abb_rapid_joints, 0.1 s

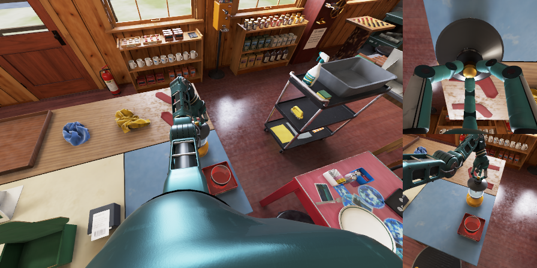R joints 10 57 44 -40 -110 -82, 606 -157 1082, 0 0 -100, 48 87 0, 24, tips 0 -21 152, 18 10 152, -17 10 152. Torso joints 825. Camera 100 -22 1710, 55 -18 -81, -31 -95 0
MoveAbsJ [9.7,56.5,43.9,-40.2,-110.3,-81.9], vmax, fine, tool0;
g_MoveTo 24.2;
Set_thumb [0.0,-21.2,151.6];
Set_index [18.0,10.4,152.1];
Set_middle [-16.6,9.6,151.6];
Set_torso [825.0];

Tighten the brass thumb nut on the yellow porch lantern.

MoveAbsJ [9.4,47.9,62.0,-40.4,-100.9,-108.0], vmax, fine, tool0;
g_MoveTo 27.3;
Set_thumb [0.0,-22.3,150.6];
Set_index [18.3,10.5,151.0];
Set_middle [-17.8,10.4,150.7];
